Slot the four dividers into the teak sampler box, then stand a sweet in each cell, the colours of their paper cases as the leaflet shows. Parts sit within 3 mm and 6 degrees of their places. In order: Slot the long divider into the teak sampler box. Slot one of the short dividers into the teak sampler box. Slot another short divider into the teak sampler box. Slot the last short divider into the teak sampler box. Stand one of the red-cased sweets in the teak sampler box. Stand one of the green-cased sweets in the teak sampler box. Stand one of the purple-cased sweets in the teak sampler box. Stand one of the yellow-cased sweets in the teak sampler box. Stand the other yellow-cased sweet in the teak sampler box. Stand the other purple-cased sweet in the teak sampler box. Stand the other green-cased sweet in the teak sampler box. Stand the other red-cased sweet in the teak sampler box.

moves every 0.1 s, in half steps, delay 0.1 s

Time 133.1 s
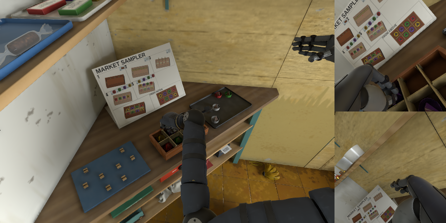C545 R601569383403519512512500599096t515488623i521606624m504606625r487607622l472604602e688602405 L498660381485599506560514421000t515459624i524448626m506447625r490459561l478460555e517628278

hold
L500500500
Lt500497499
Lt500499500i500501500m500501500
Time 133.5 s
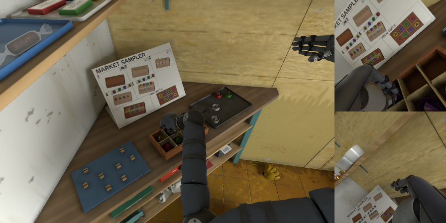C545 R601569383403519512512500599096t515488623i521606624m504606625r487607622l472604602e688602405 L498660381485599506559514421000t514459624i524448626m507447625r490459561l478460555e517628278

L500498500t500501500i500499500m500499500
L500496500t500502500i500498500m500498500
L500496500t500504500i500496500m500496500
Lt500505500i500495500m500495500
